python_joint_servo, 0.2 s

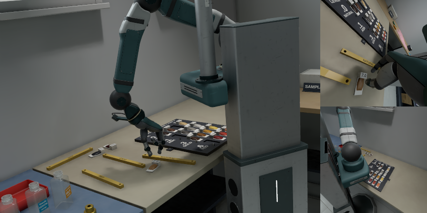R joints -82 53 109 50 155, 107 334 59, -25 5 -97, 20 -97 -10, 12, tips 15 27 124, 15 66 126, 6 43 74. Torso joints 799. Base. Camera -1137 708 582, 92 -31 -26, -34 -93 -11
arm.servo_j([-1.428, 0.934, 1.911, 0.881, 2.702])
arm.gripper.move(0.012)
arm.move_thumb(0.015, 0.027, 0.124)
arm.move_index(0.015, 0.066, 0.126)
arm.move_middle(0.006, 0.043, 0.074)
torso.move(0.799)
base.move(0.000, 0.000, 0.000)

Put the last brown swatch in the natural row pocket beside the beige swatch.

arm.servo_j([-1.427, 0.947, 1.906, 0.872, 2.701])
arm.gripper.move(0.015)
arm.move_thumb(0.015, 0.024, 0.124)
arm.move_index(0.015, 0.069, 0.126)
